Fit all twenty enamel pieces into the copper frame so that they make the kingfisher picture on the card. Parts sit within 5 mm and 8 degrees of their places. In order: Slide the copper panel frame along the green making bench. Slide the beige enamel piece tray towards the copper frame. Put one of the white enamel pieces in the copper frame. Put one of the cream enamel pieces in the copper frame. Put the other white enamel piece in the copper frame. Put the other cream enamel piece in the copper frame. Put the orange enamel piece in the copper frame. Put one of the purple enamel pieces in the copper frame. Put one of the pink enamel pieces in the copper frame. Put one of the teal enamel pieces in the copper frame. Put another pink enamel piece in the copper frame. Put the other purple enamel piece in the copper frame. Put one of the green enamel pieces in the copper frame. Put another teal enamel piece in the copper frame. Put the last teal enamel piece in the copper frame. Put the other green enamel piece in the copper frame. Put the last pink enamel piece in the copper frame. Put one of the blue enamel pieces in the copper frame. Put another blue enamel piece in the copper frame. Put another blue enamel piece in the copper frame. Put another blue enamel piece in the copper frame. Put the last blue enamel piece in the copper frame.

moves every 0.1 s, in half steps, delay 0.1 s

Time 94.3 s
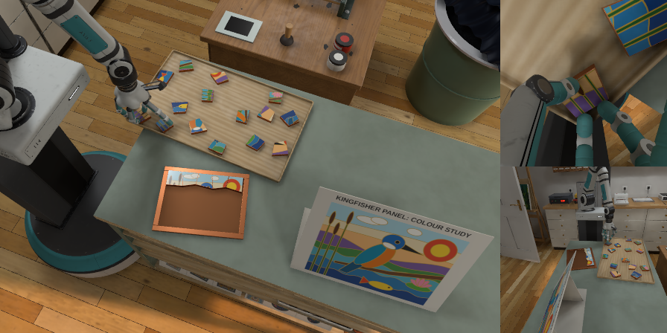C565 R416771427501600500435500424032t500479649i612464629m513521649r486522648l388464629e376616410

Rt500517490m504493498r503487495
Rt500516490m506492498r501485495
hold
hold
R499486498
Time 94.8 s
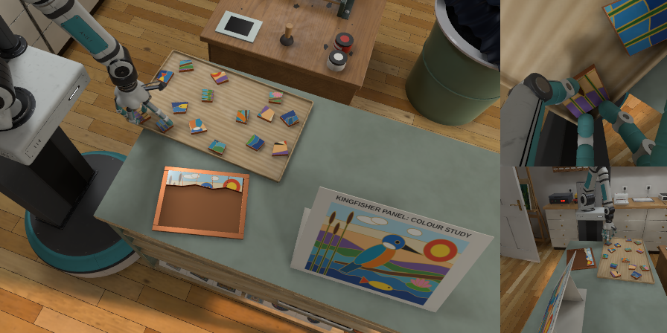C565 R415772427500600500435500424032t500479648i612464629m514521648r487522648l388464629e376616411

R501470496
R515466495500498500500
R535472492500492500500
R566482481500486500500
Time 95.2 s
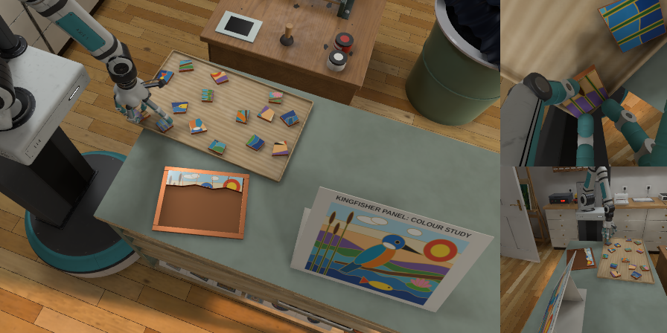C565 R418766426500600500437500423034t500479647i612464629m518522649r487522649l388464629e372614408

R589488463500480500500
R593494437500476500500t500498501r507494496
R580496412500474498500t500494503
R554498391500474498500t500492504
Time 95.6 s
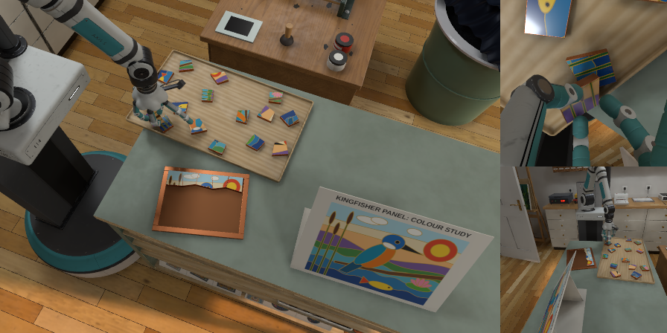C565 R436764416500600500450500414031t500483646i612464629m519514647r482522649l388464629e381618403

R528498379498472500500t500495503
R509498373498472500500t500500501r503496498
R497498370499474498500t500504498
R497500374499474498500
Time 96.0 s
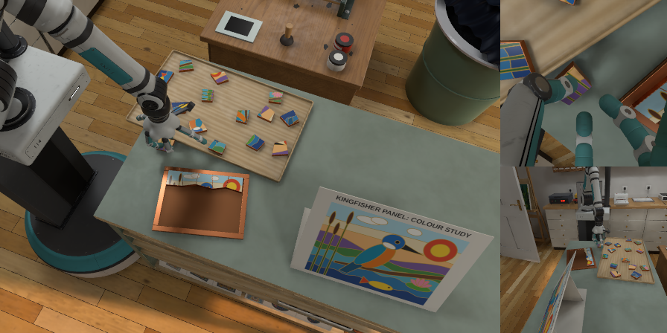C565 R442764389500600501469501405029t500477649i612464629m519514647r489517646l388464629e383619392

R498500421498484500500t500504498
R498500475
hold
R498498501500500500500
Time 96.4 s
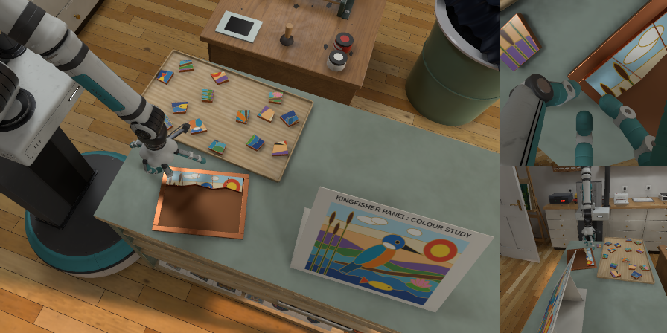C565 R442764376500600501478501403025t500482647i612464629m519514647r489516645l388464629e383619388

R491500529
R481502572
R476510595498500500500
R476520595
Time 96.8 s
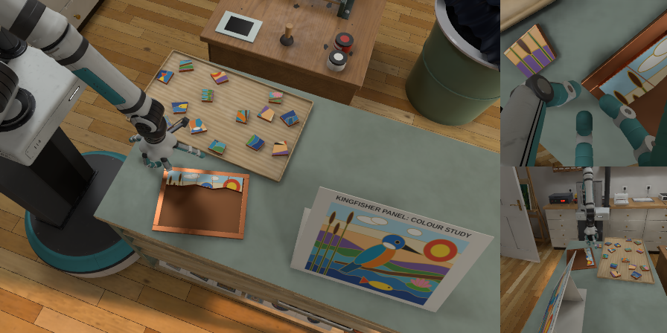C565 R440765386500600500478500402025t500482647i612464629m519514647r489516645l388464629e383618393

R483516564
R492506525
hold
hold
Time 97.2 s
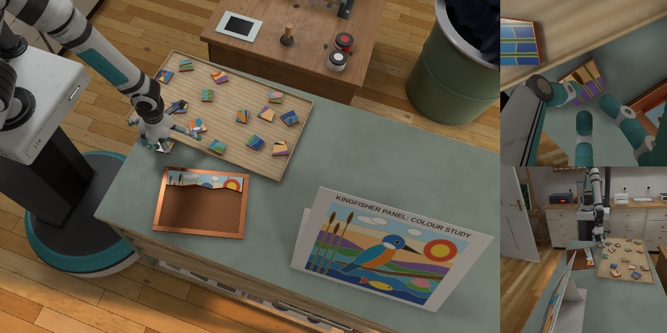C565 R438768397500600499478499402025t500482647i612464629m519514647r489516645l388464629e384619397

Rt500496500m498506500r499501499
Rt500493499m497509500r496504500
Rt500492499r495505501
Rt500490500m501507500r495506502
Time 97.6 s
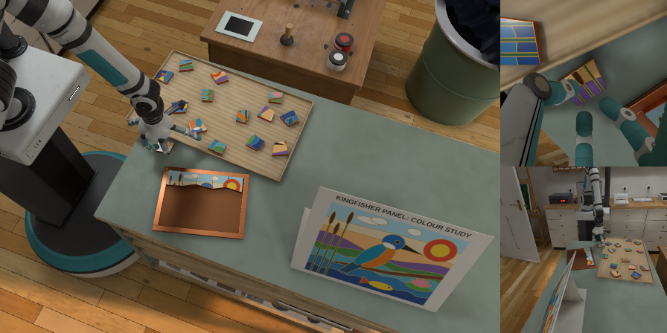C565 R438768397500600500478500402031t500477646i612464629m517520647r487518645l388464629e384619397

Rt500492501r496506502
Rr497504501
hold
Rt500499500
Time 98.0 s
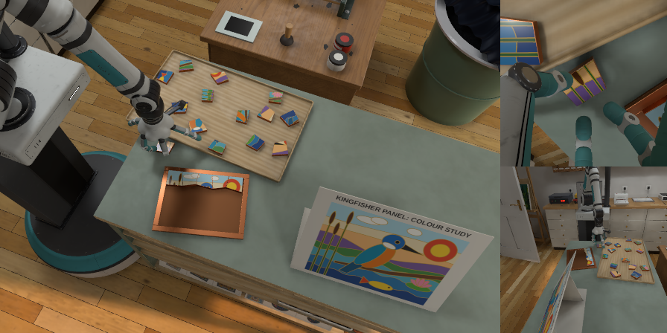C565 R438768397500600500478500402045t500468647i612464629m518525647r483524647l388464629e384619397

hold
hold
R497512497
R497524497
R499524498
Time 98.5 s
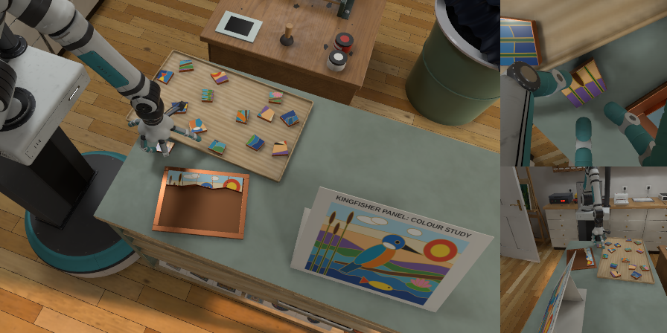C565 R437770397500600500478500402046t500468647i612464629m518525647r482524647l388464629e385619397

R498514500
R498506500
hold
hold
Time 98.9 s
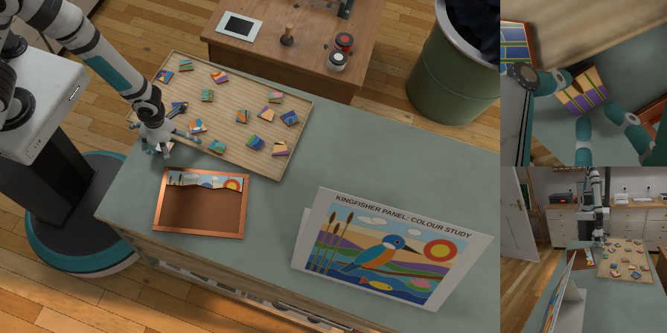C565 R438773397500600500478500402046t500468647i612464629m518525647r482524647l388464629e388621397

Rt500510500m496495500r504495500
hold
Rt500511500m496494500r504494500
Rt500511499r504494499
Rt500512498m496494498r504492498
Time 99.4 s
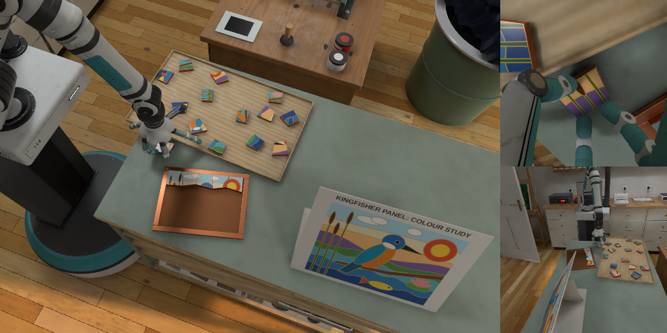C565 R438773397500600500478500402033t500478647i612464629m515521648r485522648l388464629e388621397

Rt500513496m495491497r505490496
Rt500513494m495489495r505488495
Rt500512492m495488495r504487495
Rt500509493m496488495r503487495
hold
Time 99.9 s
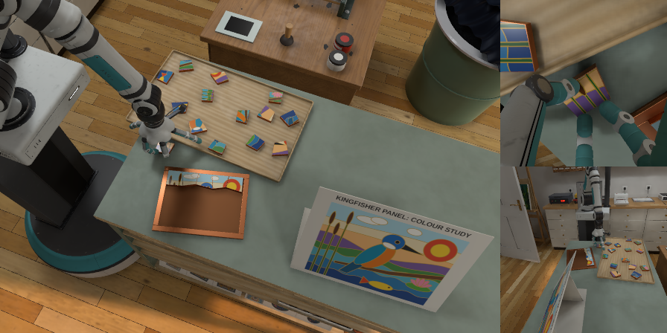C565 R438773397500600500478500402032t500479648i612464629m514521648r486522649l388464629e388621397

hold
hold
R496480499
R499460498
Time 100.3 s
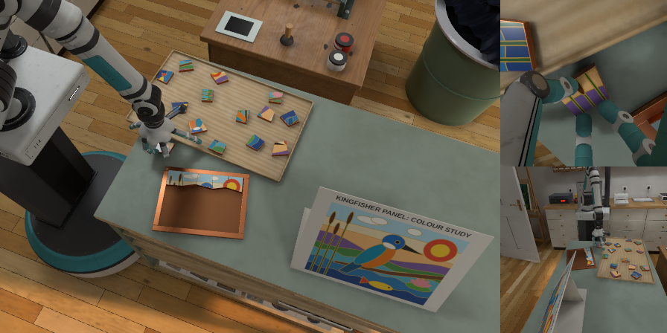C565 R437772397500600500478500402032t500477647i612464629m514520648r485520648l388464629e386620397

R502460484500498500500
R506472464500496500500
R515480436500494500500
R524486413500490500500
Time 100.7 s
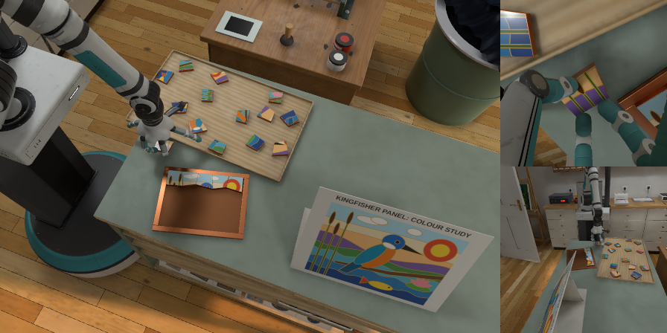C565 R438766393500600500479500402032t500477647i612464629m514519648r485520648l388464629e382618395

R528494396500488500500
R530500390498488500500
R525506395498490500500
R521508410498492500500
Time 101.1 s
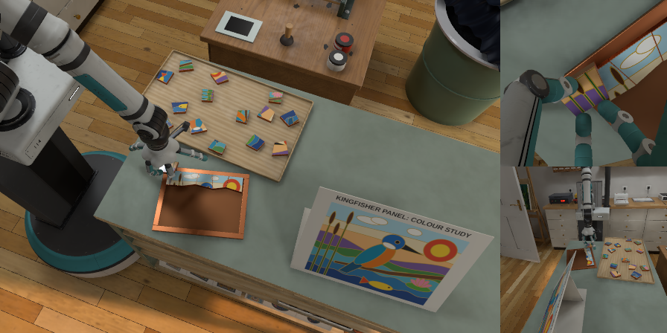C565 R445764372500600500488500401032t500477647i612464629m514519648r485520648l388464629e385620386

R515508436498494500500
R510508459498494500500
R505504481
hold
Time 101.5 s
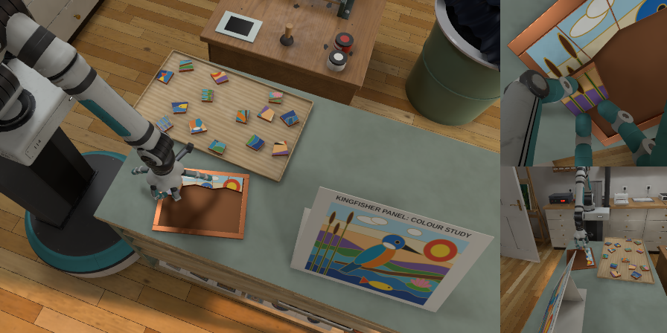C565 R449767356500600500493500400032t500477647i612464629m514519648r485520648l388464629e389624378

hold
R498498500
R498500500
R498508500
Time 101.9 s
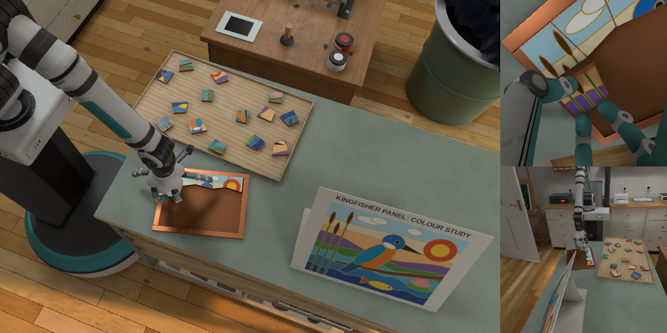C565 R449767356500600499493499400032t500477647i612464629m514519648r485520648l388464629e389624379

R496514499
R497512503
R498508508
R499506506
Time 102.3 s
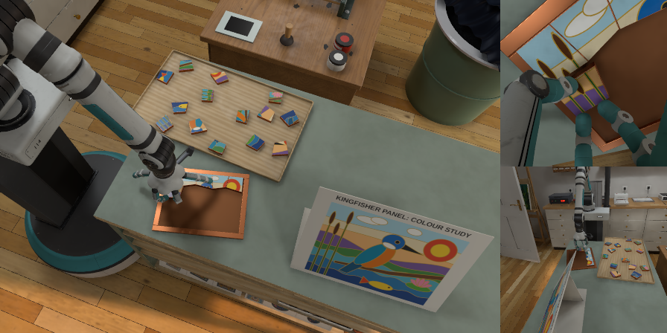C565 R449770357500600499493499400032t500477647i612464629m514519648r485520648l388464629e391626378

R498508501
R494506499
R490500500
hold
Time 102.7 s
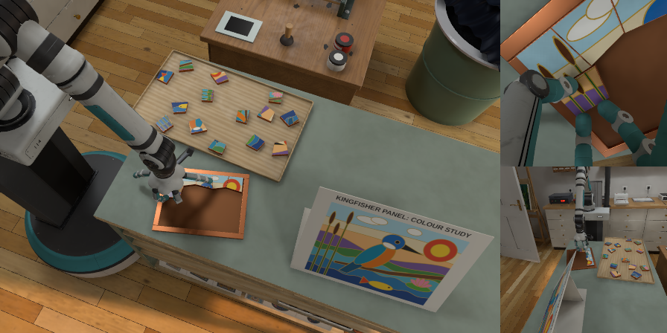C565 R448771357500600499493499400032t500477647i612464629m514519648r485520648l388464629e392626378

hold
hold
Rt500493498m504505500r497505499
hold
Rt500493498m503505499
